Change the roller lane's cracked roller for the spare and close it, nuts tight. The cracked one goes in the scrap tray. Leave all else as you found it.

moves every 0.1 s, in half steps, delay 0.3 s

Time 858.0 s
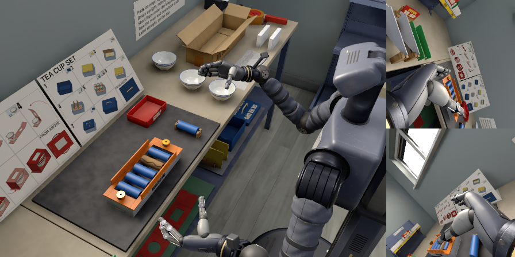C542 R528701544441497419423472557096t515488623i521606624m504606625r487607622l472604602e632766555 L500707400462493592587463533096t515512623i521394624m504394625r487393622l472396602e577771381

hold
R500496500 L500496500
R500486500e500486500 L500486500e500486500
R500474500e503472499 L500474500e501472503
R502462501e503462499 L500462500e502462501
R502454501e497458501 L502454501e497456495
R500446500e494454505 L500448500e492454491
R500454500e497456503 L500452500e495456496
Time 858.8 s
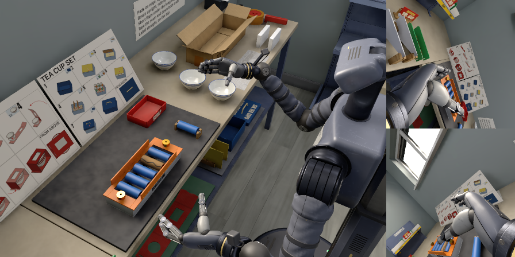C542 R528697544441497419423472557096t515488623i521606624m504606625r487607622l472604602e632763556 L500702400462493592587463533096t515512623i521394624m504394625r487393622l472396602e577768381

R500460500e500460500 L500460500e500460500
R500460500e500462500 L500462500e502462501
R500460500e500460500 L500460500e500460500
R501460498e500460500 L500460500e499460502
R500462500e501460498 L501462498e501460503
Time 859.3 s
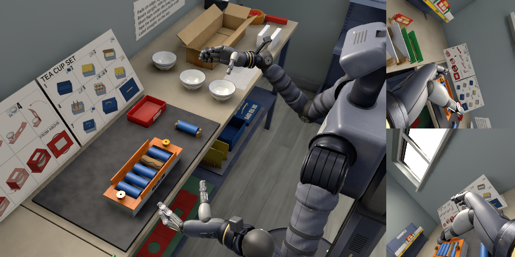C542 R528684544441497419423472557096t515488623i521606624m504606625r487607622l472604602e631751556 L500689400462493592587463533096t515512623i521394624m504394625r487393622l472396602e576756380

R500460500e500460500 L501460498e502460501
R500460500e500460500 L500460500e500460500
R500460500e500460500 L500460500e500460500
R500462500e503460499 L502462501e501460503
R500466500e505462497 L502466501e505462506
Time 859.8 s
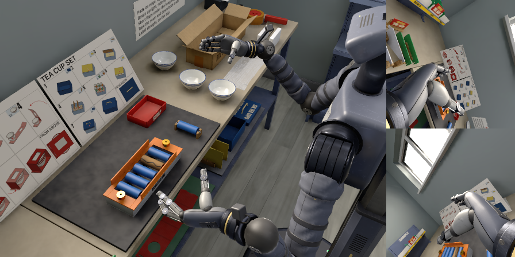C542 R528671544441497419423472557096t515488623i521606624m504606625r487607622l472604602e631737556 L500677400462493592587463533096t515512623i521394624m504394625r487393622l472396602e576742380

R502476501e506468494 L500474500e510468509
R502488501e504482495 Le506482506
L500498500
hold
hold
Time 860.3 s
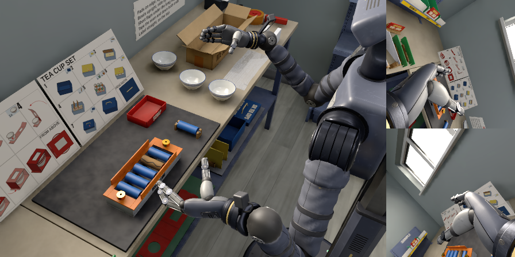C542 R528664544441497419423472557096t515488623i521606624m504606625r487607622l472604602e632729556 L500669400462493592587463533096t515512623i521394624m504394625r487393622l472396602e577734381

hold
hold
hold
Li501500500r500513502l500503502
Li502500500m501500500r501546492l502524507
Li502500500m502500500r502560468l506556494
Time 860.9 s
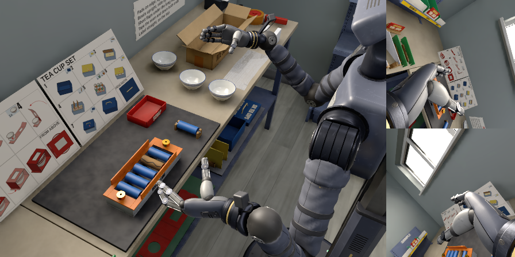C542 R528664544441497419423472557096t515488623i521606624m504606625r487607622l472604602e632728555 L500669400462493592587463533096t515512623i521394624m504394625r487393622l472396602e578734382

Lr502547450l507560464
Lr502519457l504535454
Ll501507469
Ll500497489
Lr500499497l501500497
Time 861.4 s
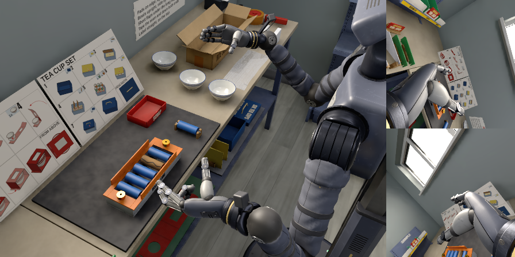C542 R528664544441497419423472557096t515488623i521606624m504606625r487607622l472604602e632728555 L500669400462493592587463533096t515512623i523395624m506394625r490459581l479461582e578734382

Lr500500498l501500498
Ri501500500r500487501l500497502 Ll500500498
Ri502500500m501500500r500460494l502476507 Ll500500498
Ri502500500m502500500r502440468l506444494
Rm502500500r503451451l507440464
Rr502478455l504465454
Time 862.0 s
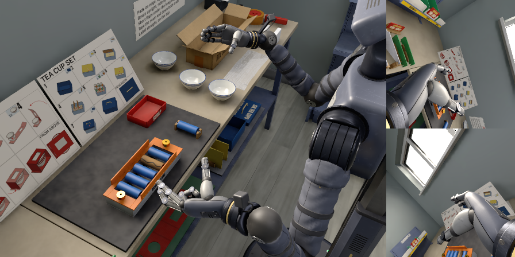C542 R528664544441497419423472557096t515488623i522605624m504606625r487588622l472596606e632728555 L500669400462493592587463533096t515512623i523394624m506394625r490460566l479461561e578734382

Rr501496477l501493469
Rl500503489
Rt500501501i500497501m500498500r500500497l501501495 Lt500498501i500503501m500502500
R501504498492496500500t500510501i500487501m500490500 L499502504497502503500t500490501i500513501m500510500
R501512496481488500500t500512501i500486501m500488500 L499506510493506508500t500489501i500514501m500512500
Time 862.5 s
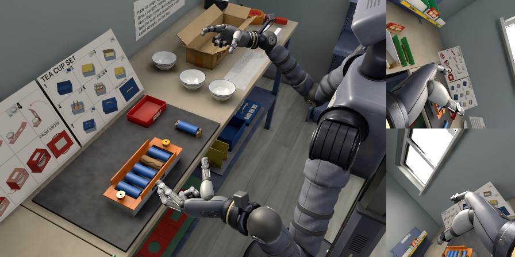C542 R528664544441497419423472557096t515488623i523606624m506606625r490540568l478539564e632728555 L500669400462493592587463533096t515512623i523394624m506394625r490460566l479461560e578734381

R502524494465478499500t500515501i501489500m500488500 L496514520489512515500t500487501i501511500m500512500
R501534490448468498500t500513500i501490500m500488500 L494522532482518524500t500488500i501510500m500512500
R502544486432458496500t500513500i500489500m500488500 L494528540477524533500t500488500i500511500m500512500
R504550480421450492500t500511500i500490500m500488500e499528437 L492532546472528535500t500489500i500510500m500512500
R505552476415446484500t500504500i500496500m500495500e516518463 L491534550471530539500t500491500i500503500m500504500r500500499l500500499
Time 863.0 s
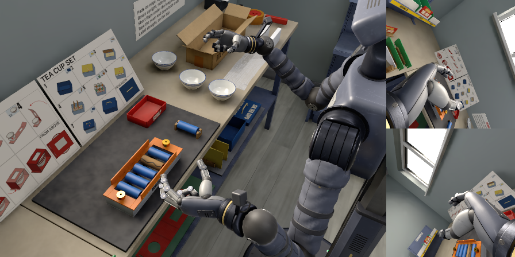C542 R529667543451480415416484552073t515503625i524590626m506592625r490540566l479539560e632730552 L500672403469496595592473529074t515498625i524410626m506408625r490460566l479461560e578735383

R508552475417444478500t500503500i500497500m500496500e526512479 L491534550470532541500t500501500i500501500m500501500r500499500
R512550476419444472500t500506499i500495499m500496499l500500499e525514474 L493534550468530540500t500501500i500502500m500501500
R512546474418446468500t500499500i500499500m500499500e531512476 L495532551468530540500t501478496i499513498m500513497r500500499l501500499
R513544473421446465500t499500500m500499500e540508485 L495532551469530539500t500497500i500502500m500503500r500501500l501500500
R515544473423448459500t500499500 L495534551471530539500t500502500
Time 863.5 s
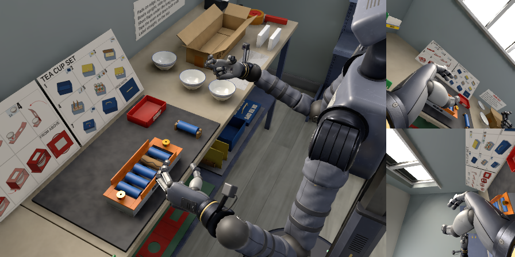C542 R532680537482420443403524495047t515516624i524577625m506578625r490540566l479539560e636737538 L498683418497519598599517500053t515488625i524421626m506419625r490459566l478461559e576737389

R516542476424450455500 L494534553470530541500r500500501l500500501
R518538476424452453500 L494532553468530540500i500498500
R519536474423454451500 L494532553469530539500e466492502
R519534474422458448500 L496534553471530539500t500501500
R518532476423462444500 L496532553470530541500
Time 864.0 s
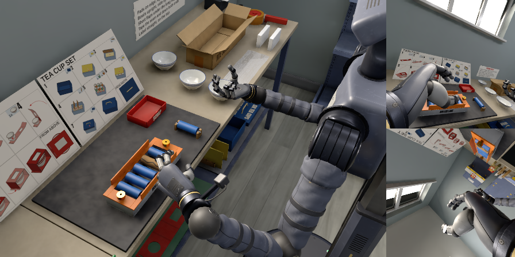C542 R535691532460408500434529430046t515516624i524578626m506577625r490540566l479539559e650739535 L497693432512549587580547463046t515483624i524423626m506423625r490460566l479461560e568735390

R519532479424466443500 L496532553470530541500
R519530481422472440500 L498534554471530539500
R516528482421476438500 L498534554471528539500
R514528483421482438500 L497534556470528541500
R511528485422490436500 L497534556470530541500
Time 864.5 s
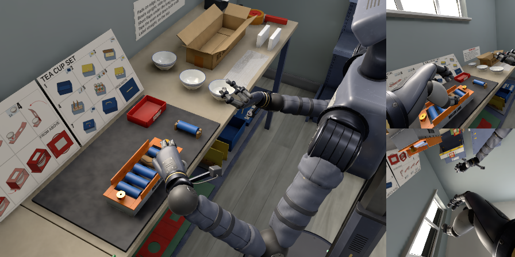C542 R538702527415458532470488405046t515516624i524578626m506577625r490540566l479539559e666733544 L496704447511575565544555429047t515484624i524423626m506423625r490460566l479461560e559731390

R509528484423498432500e491490522 L500534554471530539500
R507530485425506431500e475506500 L500534552471530539500
R505530485427514431500e455524476 L500536552471530539500
R504532487430524430500e435538452 L500536554471530539500
R504532487439528433500e425538445 L499534550474526536500
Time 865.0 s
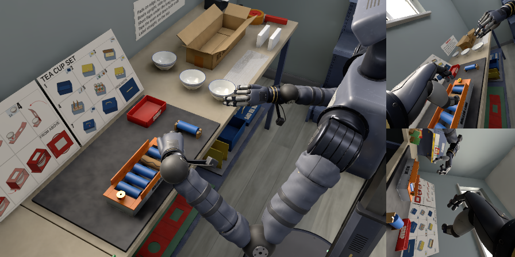C542 R541714522413541527453446430046t515516624i524578626m506577625r490540566l479539559e666729553 L495714461493592539500539408047t515484624i524423626m506423625r490460566l479461560e550727391

R504528489449526442500e422528448 L500530542478524531500
R502522492464522455500e437518461 L501522530482518524500
R501516496476516469500 L502514520489512515500
R501508498488510484500 L503506511495506509500
hold
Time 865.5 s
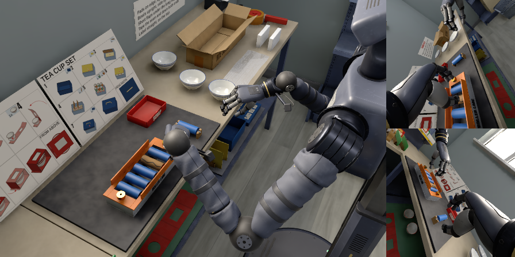C542 R544722518452588506415456472046t515516624i524578626m506577625r490540566l479539559e651737542 L494723472473594522471513405047t515484624i524423626m506423625r490460566l479461560e544724395

hold
hold
R499500502500500500500
B505500505
B517500518
B531501533
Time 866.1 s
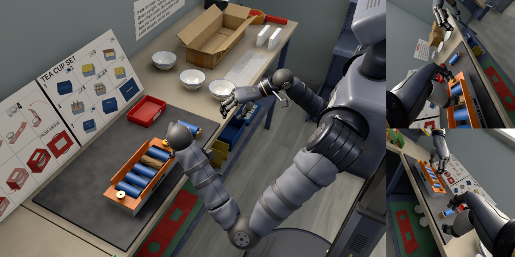C542 R544724517462593502409463480046t515516624i524578626m506577625r490540566l479539559e644738538 L494724474468593519466508406047t515484624i524423626m506423625r490460566l479461560e543723396

R489504501 L489506501 B543502546
B552503555
B557503559
B557503559
B553503555
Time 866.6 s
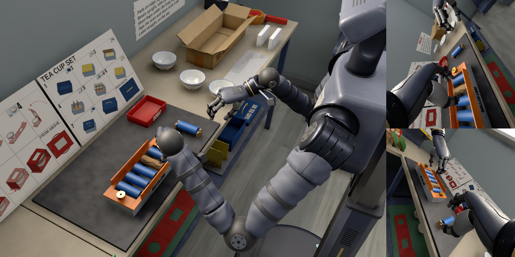C542 R528724515462592498411463472046t515516624i524578626m506577625r490540566l479539559e625738545 L482724467466593516475508403047t515484624i524423626m506423625r490460566l479461560e538724393

B545502548
B534501535
R506498500 B521501522
hold
R510496503 L508494502
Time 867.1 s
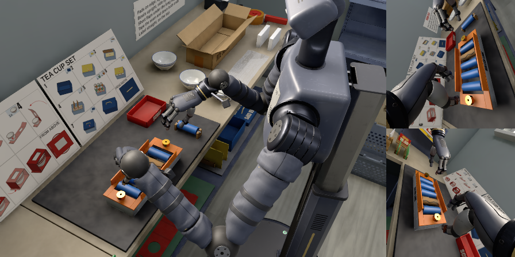C542 R490725502464593490419464454046t515516624i524578626m506577625r490540566l479539559e579738553 L455725445464593509497508400047t515484624i524423626m506423625r490460566l479461560e526723386

hold
hold
hold
hold
hold
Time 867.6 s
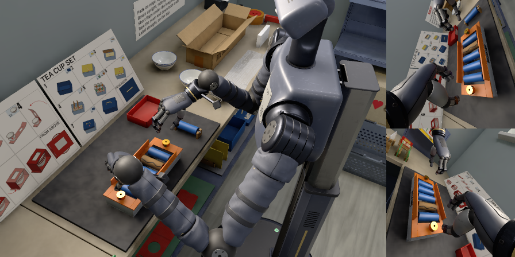C542 R485724499464593489421463451046t515516624i524578626m506577625r490540566l479539559e571738553 L452724441463593507500508400047t515484624i524423626m506423625r490460566l479461560e524723384

L504498501
hold
hold
R498502499500510494500t500502500i500498500m500499500 L498502499496510499500t500498500i500501500m500501500
R498504499498520487500t500511499i499494499m500495499r500501499l500500499 L501504498489524496500t500490499i500505499m500505499r500500498l500500499
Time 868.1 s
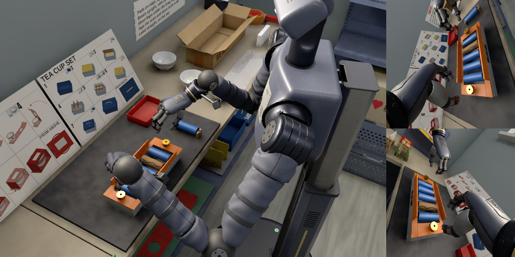C542 R484724499464593489421463451046t515516624i524578626m506577625r490540566l479539559e571738553 L451724441463593507501508400047t515484624i524423626m506423625r490460566l479461560e524723384

R499506497497536476500t500506500i500497500m500497500r500501500l501500500e462500473 L501508498482542492500t500495500i500503500m500503500r500500499
R497510497498550468500t500498500i500501500m500501500l500500501e431488487 L500510500476558490500t500502500i500499500m501500500l501500500
R494512498496564459500t500494501r500500501l500500501e404476491 L497514501468574488500i500498500r500500501l500500501e421424492
R494514500495570455500e394464492 L498516499464582487500m500498500e415400484
R496510501496558465500e416466493 L499512496472566489500t500501500e435416492
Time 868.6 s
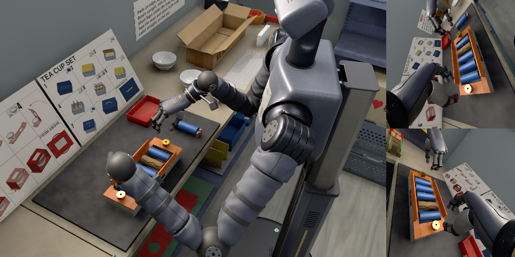C542 R484726499475597494408475469036t515523624i524574625m506574625r490540566l479539559e563737548 L452726441469595506477498403037t515478624i524426625m506426625r490460565l479461559e515717384

R499506497497542476500e437468507 L501508496483546493500e458444501
R501506496495532482500e416430566 L504506499487538494500e469458505
R499508502497532484500e398386606 L502506501487538496500e472460510
R497512510497540482500e407376584 L499512502489544496500e471458512
R498518506495556482500e418380548 L499518502489560496500e469448513
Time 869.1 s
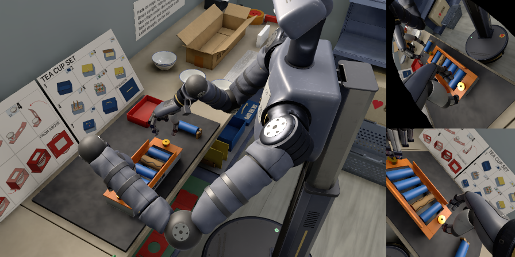C542 R484729498504600495402505520044t515517625i524576625m506577625r490540566l478539560e538725553 L452729440479598497425482436044t515483624i524424625m506424625r490460566l478461560e499697383

R499522502495570484500e429392520 L501522496490576499500e465438518
R501524503495582488500e442410499 L502524494494588500500e467434517
R504528501495588494500e455432484 L503528497498594499500e472436516
R503528503498582499500e467454479 L501528498500586500500e483458516
R501524503500572500500e479474479 L499524497500574500500e489476513
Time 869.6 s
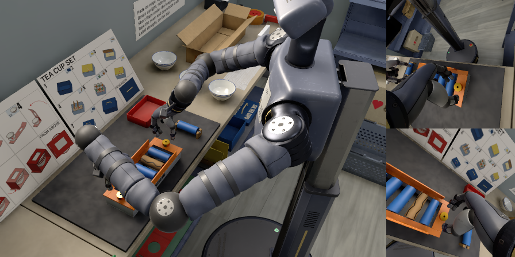C542 R484733499514598488422518560044t515517625i524576625m506577625r490540566l478539560e520699565 L452733440479598497404479482044t515483624i524424625m506424625r490460566l478461560e492686386

R503516499500552500500e486484483 L501518498500554500500e493480510
R503510499500532500500e490484491 L501512498500536500500e494486506
R500506500498516499500e495492496 L502506501500518500500
hold
L500500500
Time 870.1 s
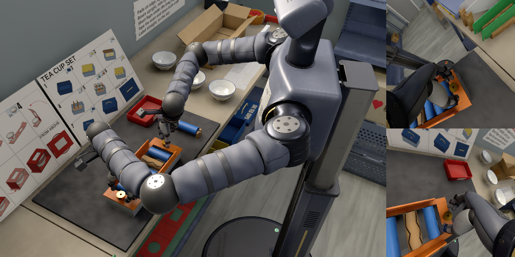C542 R485740500504598480482520596044t515517625i524576625m506577625r490540566l478539560e511687560 L452740440483598512419479554044t515483624i524424625m506424625r490460566l478461560e487674390

R502500501500500500500 L500498500500500500500
hold
L501500498
hold
hold
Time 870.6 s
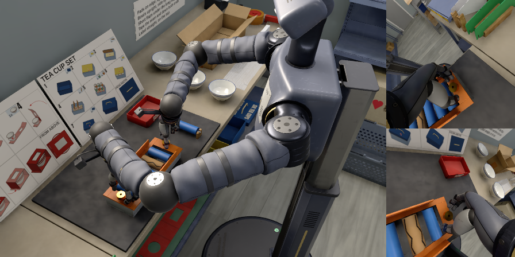C542 R485741500503598479487521597044t515517625i524576625m506577625r490540566l478539560e511687560 L452741440483598513421479558044t515483624i524424625m506424625r490460566l478461560e487674390

hold
hold
R501502498t500506500i500495500m500496500e496492499 L500502500t500495500i500504500m500505500
R501504498e494484500 L498506499
R500504500t500506500i500495500m500496500e496486501 L498506499i500504500m500505500
R499504502t500505500i500495500m500496500e496486501 L498506499t500496500i500504500m500505500
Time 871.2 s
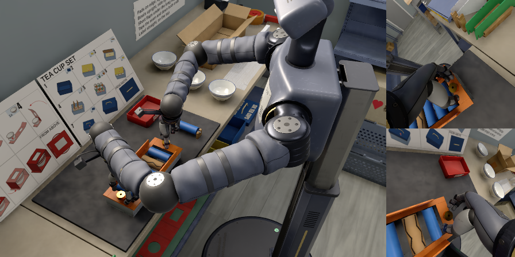C542 R485741500503598479486521597044t515518625i524576625m506576625r490540566l478539560e511687560 L452741439483598513421479558044t515482624i524424625m506424625r490460566l478461560e487674390

Rt500505500i500495500m500496500e496484501 Li500504500m500505500
R502502501500498500500t500505500i500495500m500496500 L502500501500498500500t500497500i500504500m500505500
R500500500500496500500t500505500i500495500m500496501e494484498 L502500501500496500500t500496500i500504500m500505500
Rt500500499i500495500m500496501e494480500 Li500504500m500505500
R500500500500498500500i500500499m500495500e494478500 L500500500500498500500t500501500i500504500m500505500
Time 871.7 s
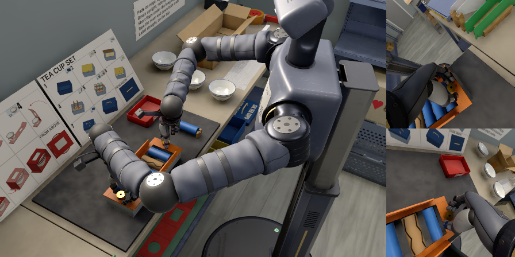C542 R485742500503598479486521597027t515526625i524567626m506569625r490540566l478539560e509683560 L452742439483598513421479558029t515476624i524431625m506433625r490460566l478461560e487674390

R500500500500494500500i500501499m500494499e494480498 L500500500500494500500i500504500m500499500
R500498500500482500500t500506499i499496499m500497499e495474503 L500500500500482500500t500499500i500499500m500501499
R500498500500468500500t501518496i499490498m500493497r500500497l501500498 L499500502500470500500t501486497i499504498m500507497r500500498l501500499
R498500499500458500500t501524493i498487497m500490495 L501500503500458500500t502477494i498509497m500512496r500500497l501500497
R498500499500450500500r500500497l501500497e503478518 L501498503500448500500t502481495i499508498m500510496r500500497
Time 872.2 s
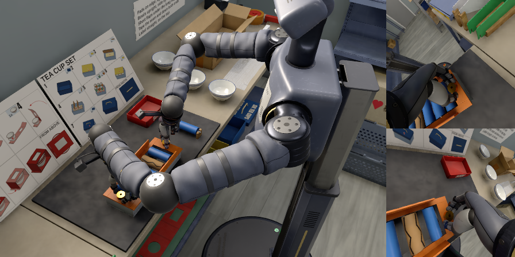C542 R485742500504598480481521596024t516526624i524565625m506564626r490540566l478539560e508678560 L452742439483598511418479554025t515476624i524436625m506436626r490460566l478461560e487675390

R498498499500440500500m500490496r500500497 L501498503500440500500t502479493i499509497m499512495r500500497l501500497
R498498499500432500500r500500497l501500497 L501500503500434500500r500500497e507504485
R498498499500424500500t501523492i499488496r500500497 L501498503500424500500r500500497l501499498
R499500497500414500500 L501498504499414502500i499507498r500500497l500500498
R499498497500404500500t502526491i498487496m499488495r500501497l500500498 L501498504499404502500
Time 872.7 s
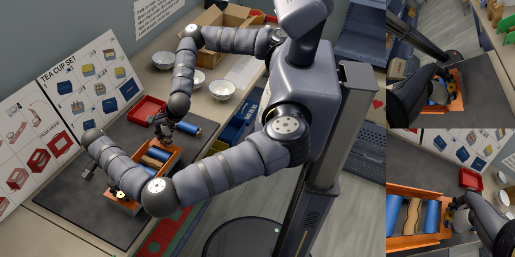C542 R484742500514598485434521572020t515528624i523563625m506564625r490540562l479539556e509670565 L452742439480598500402480503020t515472624i524438624m506437625r490460562l479461556e489677388

R499498497498398499500t502527490l500500498 L499498504500398500500r500499497l500500498e525502453
R499500496500394500500t503529489i497486495m499487494r500501497 L499500504500394500500
R501500496500394500500t503531488i497485495m500486494l500501499 L497498503499394502500t502480494l500499498
R501498496500398500500r499501499l500501499e518468524 L497498503499398502500r499499499e529494455
R501500496500404500500r499501499l500501499 L496500501500404500500t502478493i498509497m500513495l500499499
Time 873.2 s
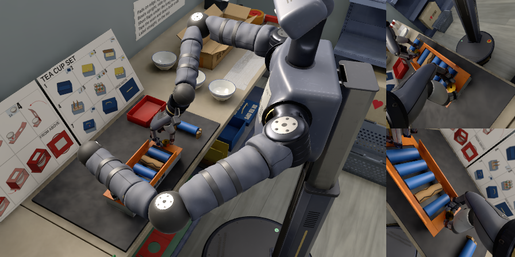C542 R484742499521598500402521500019t515528624i524562625m506563625r490541558l479539553e513665574 L452742440486598485431479430020t515472624i524437625m506437625r490460558l479461553e493679380

R501500498498410499500i498485494m499486494r500501499l500501499 L496498501500410500500t502479493i498508497m500512495r500499499l500499499
R503498499498418499500 L496498499500416500500r500499499
R503500499500422500500 L496500499500420500500i499508498r500498499l500499499
R503500499502420501500 L496500499499422502500
R503498499502420501500 L499498497499422502500
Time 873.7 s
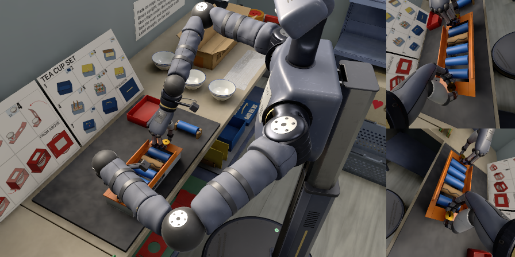C542 R485742499511598517447520418019t515529624i524562625m507563625r490542556l478541551e517657580 L452742440505598480522479405020t515472624i523438624m507437625r490458556l478459551e502677366

R503500499500418500500e496558492 L499500497498418499500
R502500501500410500500e497568491 L499500497499410497500
R503498503500404500500 L499500496501404498500t502478493i498509497m499513495
R504500501502398501500 L499500496500400500500
R502500501502394501500 L499500496498396499500t502476492i498510497m499514494
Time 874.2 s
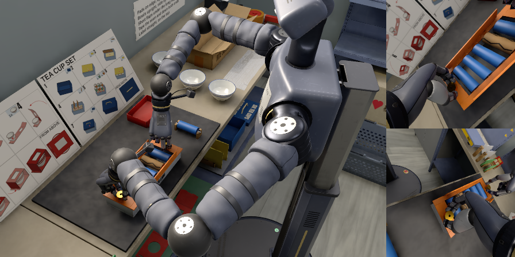C542 R485742499497598520512521403019t516528624i525562625m506563625r490542556l478541551e516663578 L452742440516598487578479441020t515472624i524438625m507436625r490457556l478458550e504678364

R501500503502392501500e469498446 L501500496498392499500t501479493i499508497m499513494
R501500503502394501500 L502500494499392497500t501480494m499512495
R501500503502394501500 L504500495501394498500t502478493i498509497m499514494e472520548
R501500504502392501500 L503498497500394500500t502476492
R499498504504392501500e480486456 L505500497498394499500t502480494i498507498m499512495e476514551
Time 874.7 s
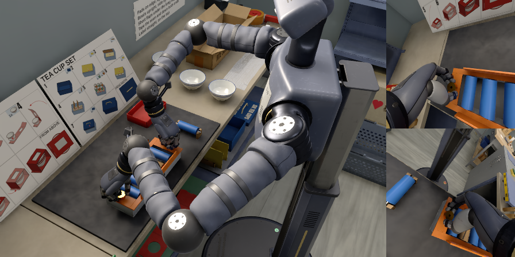C542 R485742499481598508587521456019t516529624i525562625m506563625r490542556l478541551e510669568 L451742440519598507592480532020t515472624i524438625m507436625r490457556l478458550e501683370

R499498504504394501500 L507500498501396498500t502479494i499508498e469486547
R497500503501394503500e488478471 L506500500501396498500t502479493e470476541
R497500501501406503500 L506498500499408497500t501478492i499509497m499513494e477480533
R497500501501446503500 L504498501500448500500t501479493m499513495
R500498500 L502500501500484500500t501476492i498510497m499514494
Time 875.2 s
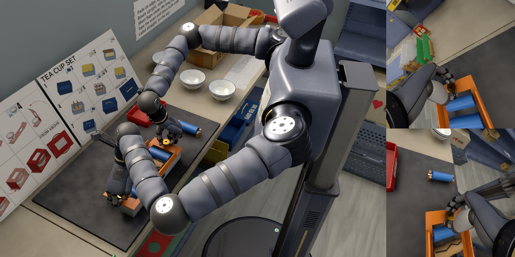C542 R485742500484598487578521559019t516529624i525562625m506564625r490542556l478541551e504665556 L451742439502598521512479597020t516472624i524437625m507437625r490457556l478458550e492684385

Lt502473490i498511496m499515493
Lt502471489i498512496m499516493
Rt502520493i498490496m499491496r500501500 L502500501502504501500t501481494i498508498m499511496
R500500500500506500500t500505499i499498499m500498499r500501500 L500500500502508501500t500496499i500502499m500503499
R501500498499524502500t500499500i500501500m500501500r500499500 L500500500504524499500t500501500i500499500m500499500
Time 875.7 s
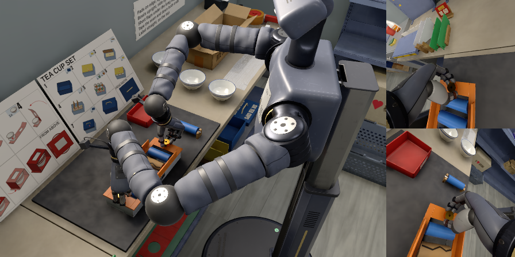C542 R485742500487598484562521576019t516529624i525562625m506564625r490542556l478541551e504664554 L452742439498598520488480597020t516472624i524438625m506437625r490457556l478458550e490683388

R501498498496562505500t500498500i500502500m500502500r500499500 L498498499506562500500t500502500i500498500m500498500e507478471
R503496497496594507500t501497500i500503500m500502500 L496496501509596499500t499503500i500497500m500496500
R504496495496606507500t500495500i500504500m500504500r500500501l500500501e514508536 L494494500509608497500t499504500i500496500m500494500r500501501l500500501
R502494494498608508500i499505500m500504499r500500503l500500503 L496494501508608496500t499503500i500495500m500495500r500502504l500501503
R501494496500608506500i499504500m500503499r500499503l500499503 L497494503506608495500t500501500r500501503l501503504e522478457
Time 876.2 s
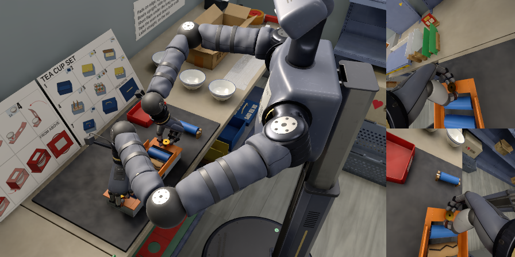C542 R485741500478597490587524542025t516526624i525566625m506568626r490542556l478541551e505666558 L451741439508597522531476592026t516475624i524434625m506434625r490457556l478458550e492679382

R501496496501608504500t499500500i499502500r500499506l501498505 L496494505503608497500i500498500r500501506l501501504
R499498496501608503500l501499504e520502538 L498498506503608499500t500499500
R499500497499608502500m500499500r499500504l500500503 L499500504503608499500l500500502
R497500497499608502500l500500502e520492538 L501500504500608500500r500500502l500500502
R497500497498606499500r500500502 L503500505500608500500r500500502e509490484
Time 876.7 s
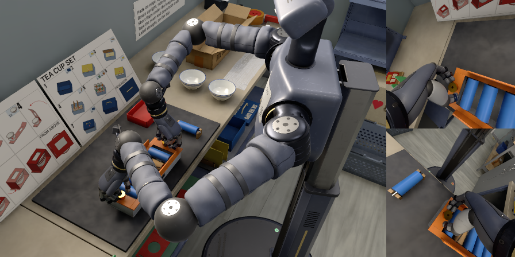C542 R485740499474596514584529455033t515523624i524571625m506571625r491540562l479539556e509667566 L451740440528596508591471529033t515477624i524429625m506429625r490459561l478460555e497675372

R494498498498604499500r500500502 L503498505502606501500r500500502l500500502
R494498500500604500500l500500501 L503498503502602501500
R496500501500602500500 L503500503500600500500r500501501
R497500501500598500500 L503500503500600500500l501500501
R497500503500598500500 L506500500500600500500e486498517
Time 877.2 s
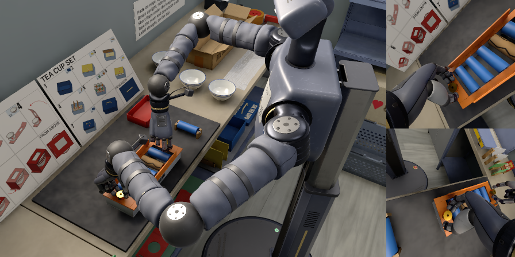C542 R484740499498596529505530405032t515523624i524571625m506570625r490540566l478539559e514665575 L451740440522596481572470437033t516477624i524429625m506429625r490459565l478460558e500672367

R495500503500600500500l501500500 L506500500500600500500
R497500503500602500500 L504500499500602500500l500501501
R499500504500606500500 L505500497500606500500
R499500504500608500500 L505500497502608501500e479502533
R498500506500608500500 L505500497500608500500
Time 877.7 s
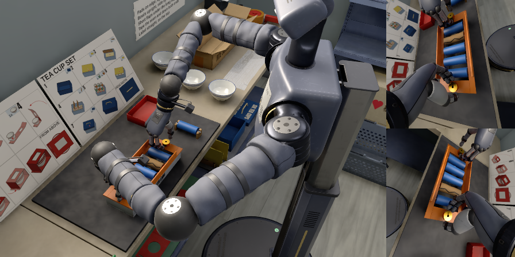C542 R484740499523595519425530441032t515523624i524571625m506570625r490541566l479539559e516664579 L452740440497595470490470405033t516477624i524429625m506429625r490460566l479460559e497672371

R501500504500608500500 L504500495500608500500
R503500505499610502500e483524467 L502500494501608498500e481494534
R503502503503610503500 L499504496501608496500
R506506502507608504500 L497506495500608492500
R506510500509608505500e481534448 L497508495499608489500e482494538
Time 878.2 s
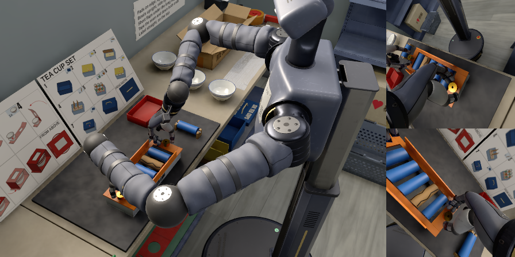C542 R484740500527596490411529534032t515523624i524571625m506570625r490541566l479539559e514671574 L452740440474596488413471460033t516477624i524429625m506429625r490460566l478461560e491674380

R506510500509606505500e479516447 L497508497497606491500e482488536
R504506499508574502500e483500461 L498504499496576492500
R501502498504530501500 L500502500
R500500500 L500502500500506500500
hold
